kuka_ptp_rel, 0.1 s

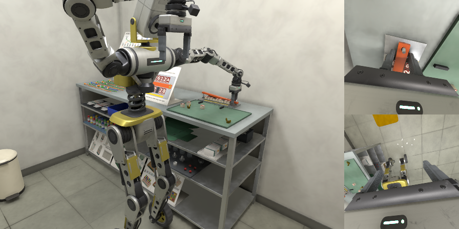R joints 148 39 -115 99 -45 98 -126, 364 -173 1267, 0 0 -100, 0 -100 0, 110. L joints 19 93 -63 47 -56 63 -54, 193 741 886, -2 0 -100, 1 -100 0, 36. Torso joints 464. Base. Camera 839 -754 1326, -60 73 -34, 76 64 2

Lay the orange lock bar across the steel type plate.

L: PTP_REL {A1 -0.01, A2 0.06, A3 -0.05, A4 0.10, A5 0.05, A6 -0.06, A7 0.02}
L: GRIP(40.7)
